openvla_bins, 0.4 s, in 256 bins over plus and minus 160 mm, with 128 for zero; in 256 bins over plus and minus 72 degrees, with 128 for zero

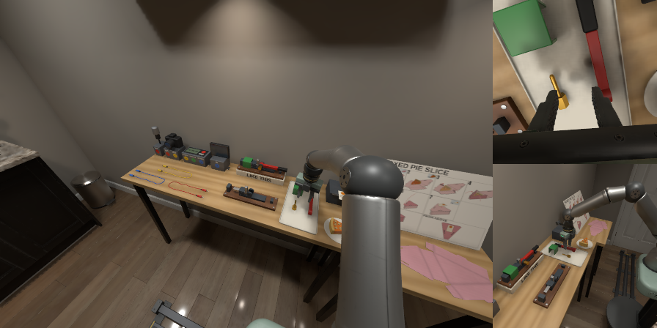R 284 164 808, -2 82 58, 84 32 -44, 42. Camera 688, 0 -80 -60

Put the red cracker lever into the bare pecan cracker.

157 136 126 127 114 119 98
